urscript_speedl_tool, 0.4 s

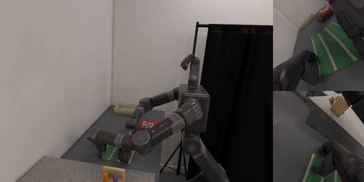R -14 734 1071, 0 100 1, -25 1 -97, 45, tips 15 17 124, 21 77 125, 4 77 125, -13 77 122, -28 80 109. L -185 735 1112, 1 100 3, -13 3 -99, 45, tips 15 -17 124, 21 -77 126, 4 -77 125, -12 -77 122, -28 -79 109. Base. Camera 760, 1 26 97, 100 -6 0

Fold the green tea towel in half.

speedl(in_tool([0.000, -0.001, 0.026, 0.01, 0.00, 0.00]), a=5) # right
rq_move(134) # right
set_thumb([0.000, 0.000, 0.000]) # right
set_index([0.000, 0.000, 0.000]) # right
set_middle([0.000, 0.000, 0.000]) # right
set_ring([0.000, 0.000, 0.000]) # right
set_little([0.000, 0.000, 0.000]) # right
speedl(in_tool([0.001, 0.000, 0.024, 0.01, -0.02, 0.00]), a=5) # left
rq_move(134) # left
set_thumb([0.000, 0.000, 0.000]) # left
set_index([0.000, 0.000, 0.000]) # left
set_middle([0.000, 0.000, 0.000]) # left
set_ring([0.000, 0.000, 0.000]) # left
set_little([0.000, 0.000, 0.000]) # left
set_base([0.000, 0.000, 0.000])
